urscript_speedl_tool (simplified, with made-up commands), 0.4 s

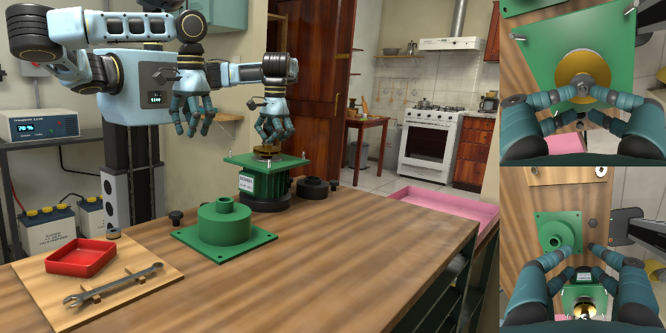R -130 127 810, 1 100 0, -69 1 73, 25, tips 19 -21 131, 19 21 131, -19 21 131, -19 -21 131. L 73 193 1004, 0 100 0, -54 0 84, 14, tips 19 15 109, 19 -15 109, -19 -15 109, -19 15 109. Base. Camera 1253, 1 25 97, 100 -3 0

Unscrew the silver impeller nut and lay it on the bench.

right: speedl(in_tool([0.000, 0.000, 0.000, 0.00, 0.00, 0.00]), a=5)
right: rq_move(197)
right: set_thumb([0.000, 0.000, 0.000])
right: set_index([0.000, 0.000, 0.000])
right: set_middle([0.000, 0.000, 0.000])
right: set_ring([0.000, 0.000, 0.000])
left: speedl(in_tool([0.000, 0.001, 0.000, -0.01, 0.00, -0.01]), a=5)
left: rq_move(244)
left: set_thumb([0.000, -0.013, 0.000])
left: set_index([0.000, 0.012, 0.000])
left: set_middle([0.000, 0.013, 0.000])
left: set_ring([0.000, -0.011, -0.001])
set_base([0.000, 0.000, 0.000])
